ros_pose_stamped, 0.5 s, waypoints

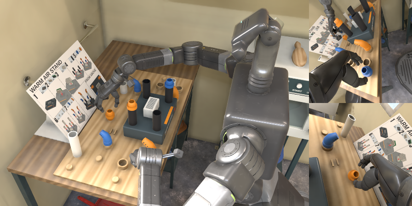R 601 -155 87, -1 0 -100, 76 65 -1, 50, tips 15 14 124, 23 79 125, 6 79 125, -10 40 66, -22 39 60. L 325 123 84, 0 0 -100, -55 84 0, 49, tips 15 -15 124, 24 -79 125, 6 -79 125, -10 -40 66, -21 -39 60. Base. Camera 90 770 1009, 23 -72 -65, -95 -31 0
right_pose: {position: {x: 0.6015, y: -0.1548, z: 0.0874}, orientation: {x: -0.416, y: -0.909, z: 0.002, w: 0.002}}
right_gripper: {position: 0.0497}
right_thumb: {thumb_x: 0.0150, thumb_y: 0.0145, thumb_z: 0.1243}
right_index: {index_x: 0.0233, index_y: 0.0792, index_z: 0.1255}
right_middle: {middle_x: 0.0063, middle_y: 0.0792, middle_z: 0.1252}
right_ring: {ring_x: -0.0096, ring_y: 0.0397, ring_z: 0.0662}
right_little: {little_x: -0.0216, little_y: 0.0388, little_z: 0.0595}
left_pose: {position: {x: 0.3250, y: 0.1234, z: 0.0843}, orientation: {x: -0.287, y: 0.958, z: 0.002, w: 0.002}}
left_gripper: {position: 0.0492}
left_thumb: {thumb_x: 0.0152, thumb_y: -0.0148, thumb_z: 0.1243}
left_index: {index_x: 0.0235, index_y: -0.0791, index_z: 0.1253}
left_middle: {middle_x: 0.0060, middle_y: -0.0789, middle_z: 0.1250}
left_ring: {ring_x: -0.0096, ring_y: -0.0398, ring_z: 0.0655}
left_little: {little_x: -0.0215, little_y: -0.0392, little_z: 0.0596}
base: {forward: 0.0000, left: 0.0000, turn_left: 0.000}

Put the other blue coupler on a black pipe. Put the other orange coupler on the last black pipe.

right_pose: {position: {x: 0.6032, y: -0.1568, z: 0.0588}, orientation: {x: -0.416, y: -0.909, z: 0.002, w: 0.001}}
right_gripper: {position: 0.0499}
right_thumb: {thumb_x: 0.0149, thumb_y: 0.0140, thumb_z: 0.1243}
right_index: {index_x: 0.0232, index_y: 0.0795, index_z: 0.1255}
right_middle: {middle_x: 0.0063, middle_y: 0.0790, middle_z: 0.1252}
right_ring: {ring_x: -0.0096, ring_y: 0.0398, ring_z: 0.0662}
right_little: {little_x: -0.0206, little_y: 0.0386, little_z: 0.0597}
left_pose: {position: {x: 0.3261, y: 0.1211, z: 0.0591}, orientation: {x: -0.287, y: 0.958, z: 0.003, w: 0.002}}
left_gripper: {position: 0.0494}
left_thumb: {thumb_x: 0.0151, thumb_y: -0.0151, thumb_z: 0.1242}
left_index: {index_x: 0.0235, index_y: -0.0790, index_z: 0.1253}
left_middle: {middle_x: 0.0060, middle_y: -0.0787, middle_z: 0.1249}
left_ring: {ring_x: -0.0096, ring_y: -0.0398, ring_z: 0.0656}
left_little: {little_x: -0.0212, little_y: -0.0389, little_z: 0.0593}
base: {forward: -0.0002, left: 0.0000, turn_left: 0.000}
